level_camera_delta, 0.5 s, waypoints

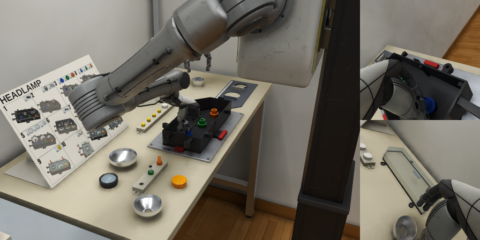R 81 610 1666, 0 100 0, -100 0 -1, 71, tips 12 8 134, 26 94 136, 7 94 136, -11 44 71. L 24 640 1144, 0 100 0, -77 0 -63, 0, tips 18 -40 123, 19 -61 124, 7 -49 67, -11 -47 60. Base. Camera 694, 0 47 88, 100 1 0

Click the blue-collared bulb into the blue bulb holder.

R500500500t500501500i500499500m500500500r500500500 L500493500500500500501t500497499i501502499m500501507r500503505 B500500500
